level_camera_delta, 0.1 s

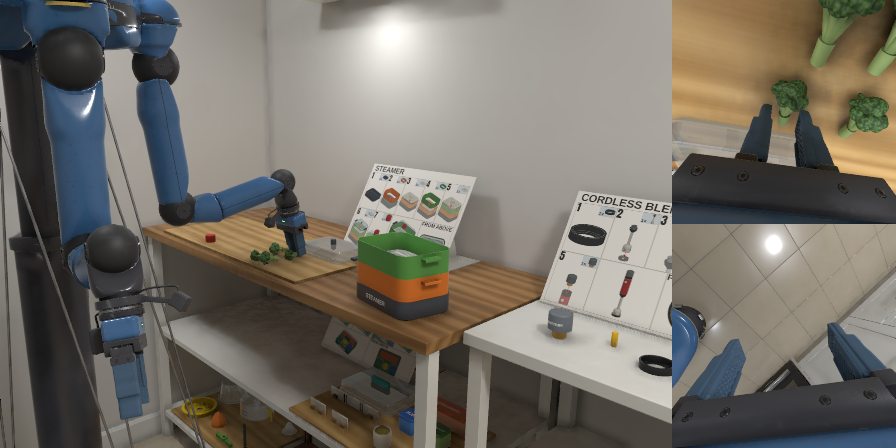R -289 446 794, 17 94 -30, 21 -33 -92, 94. L -118 495 1789, 17 97 16, -68 -1 74, 29. Base. Camera 530, 0 22 97, 100 0 0

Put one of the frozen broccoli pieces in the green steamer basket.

R500500500 L500507500500500499500 B500500500
